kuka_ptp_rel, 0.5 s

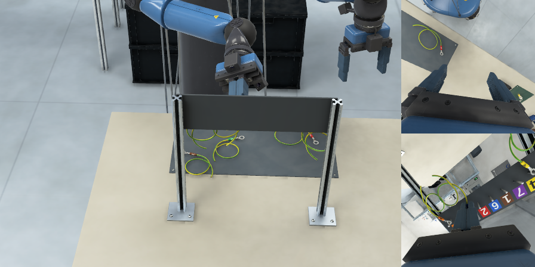R joints -32 -8 105 -73 -56 99, 544 -130 1055, 92 -35 -18, 39 82 42, 5. L joints 3 -1 118 0 -113 -4, 424 236 982, 7 1 -100, 0 100 1, 94. Torso joints 794. Camera 1591 -523 1935, -73 21 -65, 30 96 -2

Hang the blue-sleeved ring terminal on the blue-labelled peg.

R: PTP_REL {A1 -5.04, A2 7.72, A3 -7.95, A4 -1.38, A5 -4.44, A6 1.01}
R: GRIP(0.0)
L: PTP_REL {A1 -0.19, A2 -0.13, A3 0.26, A4 -0.07, A5 -0.07, A6 0.15}
